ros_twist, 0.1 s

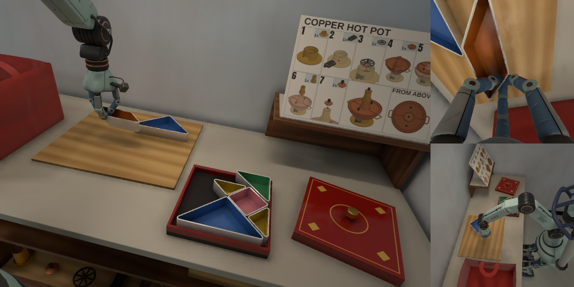R 502 47 113, 0 0 -100, -74 67 0, 0, tips 0 -8 146, 5 4 145, -5 4 146. Base. Camera -145 -414 528, 82 13 -55, 22 -97 10

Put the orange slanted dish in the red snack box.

twist: {linear: {x: 0.000, y: 0.000, z: 0.000}, angular: {x: 0.00, y: 0.00, z: 0.00}}
gripper: {position: 0.043}
thumb: {thumb_x: 0.000, thumb_y: 0.000, thumb_z: 0.000}
index: {index_x: 0.000, index_y: 0.000, index_z: 0.000}
middle: {middle_x: 0.000, middle_y: 0.000, middle_z: 0.000}
cmd_vel: {linear: {x: 0.000, y: -0.021}, angular: {z: 0.00}}
